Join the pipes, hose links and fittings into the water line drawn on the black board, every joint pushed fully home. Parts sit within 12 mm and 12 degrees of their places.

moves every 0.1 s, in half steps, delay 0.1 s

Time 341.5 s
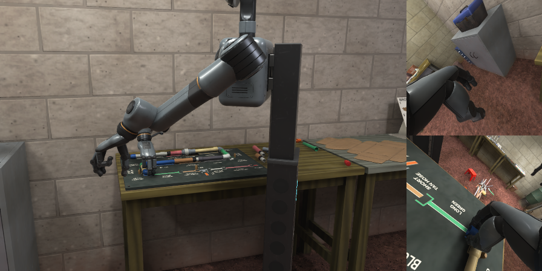C513 R441625619496600508531509405019t518529623i525564625m506564625r486543556e497539680 L430588508500600500599500486056t516489623i527417624m506417624r487460567e527500468

R498500506t500499500i500501500m500501500
R503500499t500499500i500501500m500501500 L499500502
R504500495t500499500i500501500m500502500
R504500495t500499500i500502500m500502500
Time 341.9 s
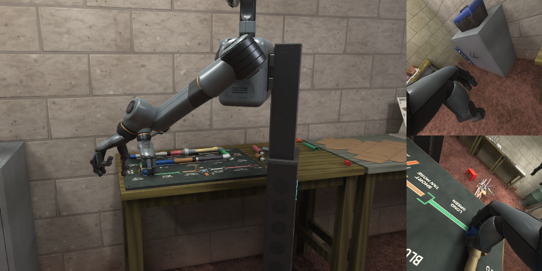C513 R440625620496600508531509405023t518526623i525566625m506565626r486543556e497539680 L430588508500600500599500486056t516489623i527417624m506417624r487460567e527500468

R502500494t500496500i501506500m500506500r500499502
Rt500490500i501510500m500511499r500499505
R501494498t500486500i501512500m500512499r500499506
R501484503i501508499r500499505
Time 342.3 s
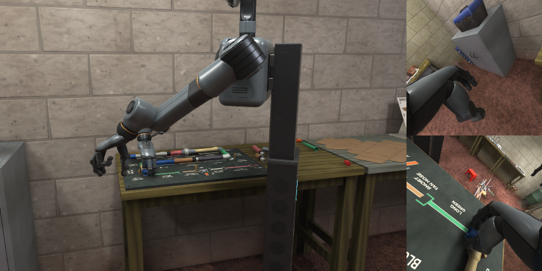C513 R441625619496600508531509405035t518520623i526572625m506572626r487542558e497539680 L430588508500600500599500486056t516489623i527417624m506417624r487460567e527500468

R505466510500498500500t499497500r500499505
R512452521500494500500t499502500r500499504
R528456546498484499500r500499503
R545468571498476499500
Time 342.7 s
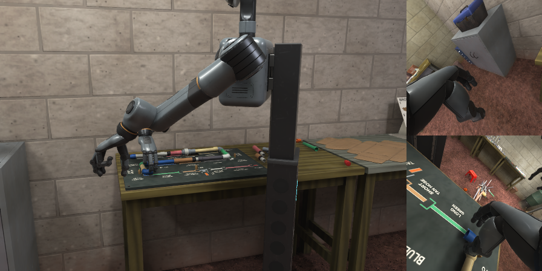C513 R442618621495600508533509406052t517512623i527580624m506580625r487541565e497535685 L430588508500600500599500486056t516489623i527417624m506417624r487460567e527500468

R553484584498470499500r500500501
R558496588499468497500 L501498503
R560502589499468497500
R558502588499468497500
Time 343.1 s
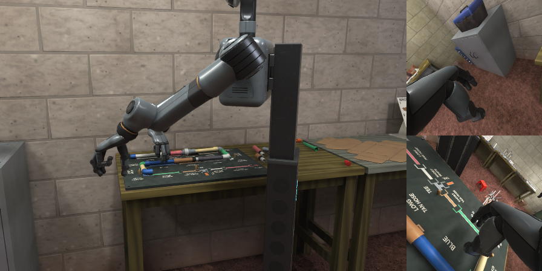C513 R453614638494600506552508415050t517513624i527580624m506580625r487540567e505530697 L430588508500600500599500486056t516489623i527417624m506417624r487460567e527500468

R557500590499468496500
R558500588499468497500
R557500590499470497500
R557502590501470498500
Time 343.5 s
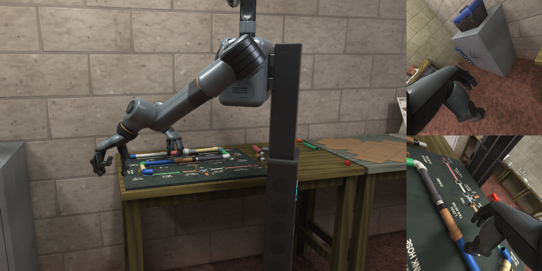C513 R465614658494600503571507430050t517513624i527580624m506580625r487540567e515525707 L430588508500600500599500486056t516489623i527417624m506417624r487460567e527500468

R558502588501468498500
R558500588499468497500
R556498588499470497500
R557500590501468498500
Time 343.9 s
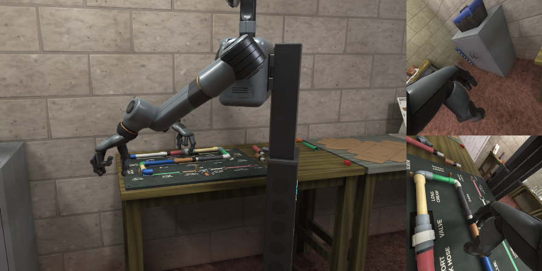C513 R478614678494600501586506449050t517513624i527580624m506580625r487540567e524520714 L430588508500600500599500486056t516489623i527417624m506417624r487460567e527500468

R558500588501468496500
R556500588501470496500
R556500588501468498500
R555500585500468500500
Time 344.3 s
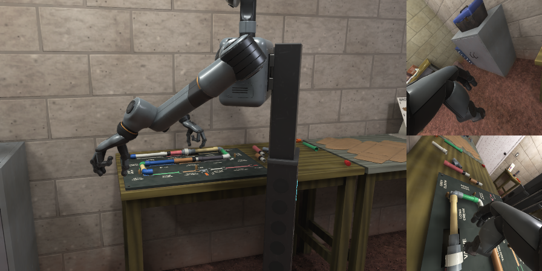C513 R491614698495600500596505472050t517513624i527580624m506580625r487540567e533514718 L430588508500600500599500486056t516489623i527417624m506417624r487460567e527500468

R552500582501472498500
R545500571501476498500
R526500541501486498500
hold
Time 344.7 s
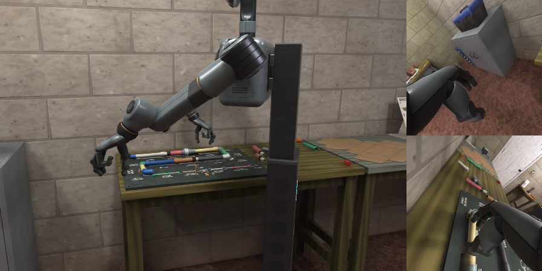C513 R502614716496600499600504493050t517513624i527580624m506580625r487540567e541508720 L430588508500600500599500486056t516489623i527417624m506417624r487460567e527500468

hold
hold
hold
hold
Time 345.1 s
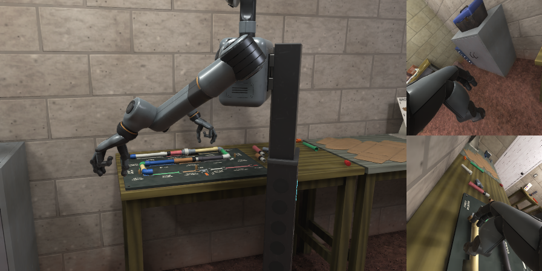C513 R503614717496600499600504495050t517513624i527580624m506580625r487540567e542508720 L430588508500600500599500486056t516489623i527417624m506417624r487460567e527500468

B500500497
B500500487
B500500473
R503500503 L499500502 B500500458
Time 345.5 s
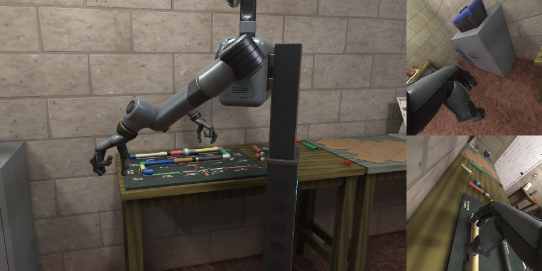C513 R504614717496600500600504494050t517513624i527580624m506580625r487540567e543508720 L430588509500600500599500485056t516489623i527417624m506417624r487460567e525500468

B500500446
L501498504 B500500437
B500500431
R503500499 L499500502 B500500427
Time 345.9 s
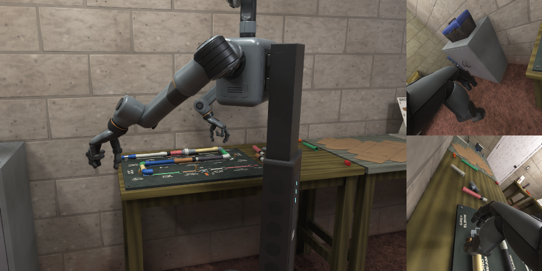C513 R524614724497600500598503479050t517513624i527580624m506580625r487540567e563508721 L419588530500600500595500470056t516489623i527417624m506417624r487460567e507500474

B500500425
B500500428
R500500500 B500500433
B500500439
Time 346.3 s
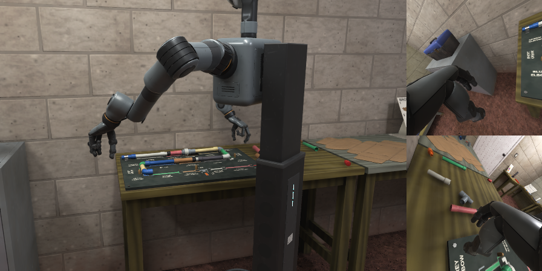C513 R555614727497600501590504457050t517513624i527580624m506580625r487540567e593508716 L409588562500600500586500449056t516489623i527417624m506417624r487460567e482500488

B499500448
R498500499 L499500497 B499500460
L499500496 B500500472
R498498499 B500500486
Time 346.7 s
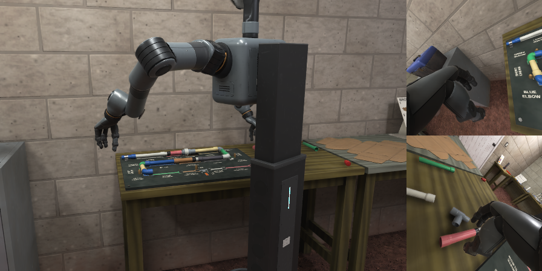C513 R578614726497600501582504443050t517513624i527580624m506580625r487540567e613508708 L406588586500600499577500436056t516489623i527417624m506417624r487460567e467500501

R496498501 L499500497
hold
hold
hold
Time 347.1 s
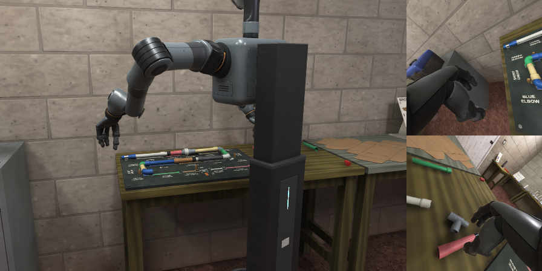C513 R581614725497600502581504441050t517513624i527580624m506580625r487540567e615508706 L406588589500600499575500434056t516489623i527417624m506417624r487460567e465500503

hold
hold
R533500514500490500500
R568500528500478500500
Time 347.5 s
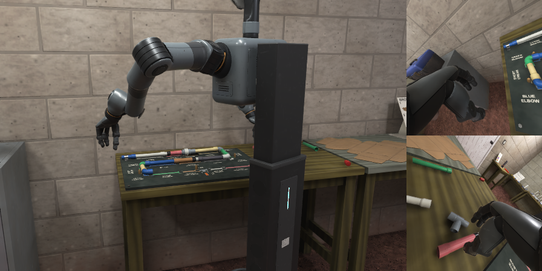C513 R581614725497600502581504441050t517513624i527580624m506580625r487540567e615508706 L406588589500600500575500434056t516489623i527417624m506417624r487460567e465500503

R589498536498472499500
R598500541498470499500
R601500544501470498500
R598500541501468498500
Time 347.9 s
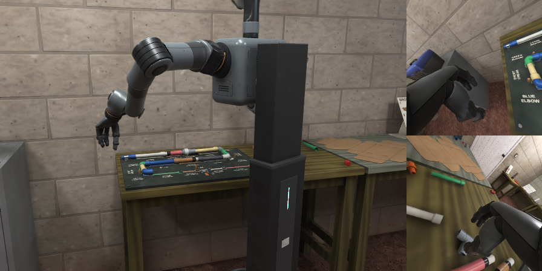C513 R599614733497600500591503458050t517513624i527580624m506580625r487540567e621503703 L406588589500600500575500434056t516489623i527417624m506417624r487460567e465500503

R596498540501468498500
R598498541501470498500
R596500540500470500500
R600500542500468500500
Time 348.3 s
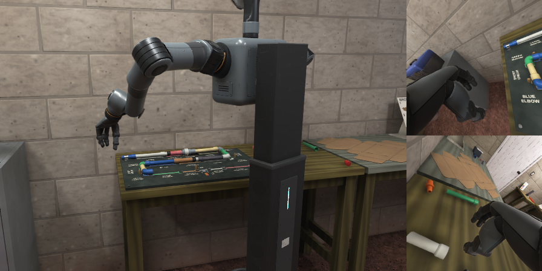C513 R620614742498600500598502481050t517513624i527580624m506580625r487540567e627499699 L406588589500600500575500434056t516489623i527417624m506417624r487460567e465500503

R600500542501468498500
R598498541501470498500
R592500539501472498500
R587500537501472498500
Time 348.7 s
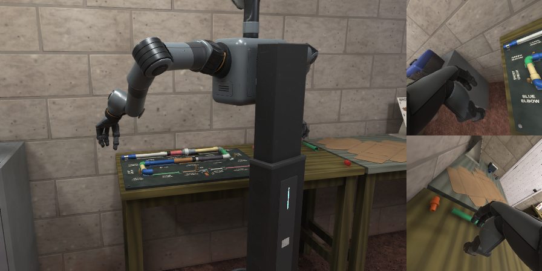C513 R642614751499600499600501505050t517513624i527580624m506580625r487540567e631497696 L406588589500600500575500434056t516489623i527417624m506417624r487460567e465500503

R561508526500480500500
R537516515502488501500
R518516509503494499500
R507510505
